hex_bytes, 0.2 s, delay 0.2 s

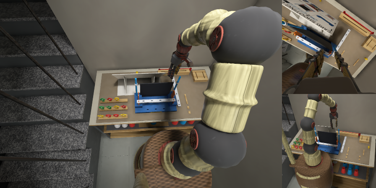R 226 687 539, -1 100 0, 81 1 59, 42. Base. Camera 1036, 0 88 48, 100 0 0

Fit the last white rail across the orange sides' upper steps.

80B97F7958187F39C2AF7800800800
